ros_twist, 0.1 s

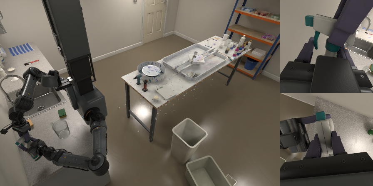R 479 80 343, 18 10 -98, 50 -87 0, 28. L 494 80 303, 50 -86 1, -86 -50 0, 60. Base. Camera 285 1003 1324, -47 -56 -68, -78 63 2

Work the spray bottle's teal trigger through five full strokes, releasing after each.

right_twist: {linear: {x: 0.000, y: 0.000, z: 0.000}, angular: {x: 0.00, y: 0.00, z: 0.00}}
right_gripper: {position: 0.000}
left_twist: {linear: {x: 0.000, y: 0.000, z: 0.000}, angular: {x: 0.00, y: 0.00, z: 0.00}}
left_gripper: {position: 0.043}
cmd_vel: {linear: {x: 0.000, y: 0.000}, angular: {z: 0.00}}
